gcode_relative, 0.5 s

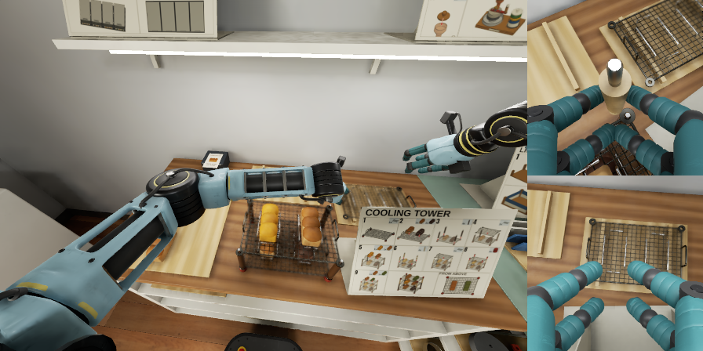R 562 -383 1189, 53 4 -85, 8 -100 0, 20, tips 18 -18 131, 19 18 131, -19 18 131, -19 -18 131. L 534 -169 1075, 55 -32 -77, -50 -86 0, 14, tips 19 15 130, 19 -15 131, -19 -5 128, -19 6 128. Base. Head 6 44. Camera 136 6 1515, 71 8 -70, 10 -99 0

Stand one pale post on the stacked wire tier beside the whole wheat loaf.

T1 G91 G1 X0.0 Y0.0 Z0.0 A0.0 B0.0 C0.0 S20.3
T2 G91 G1 X-8.3 Y-4.6 Z-1.6 A0.0 B0.0 C0.0 S0.1
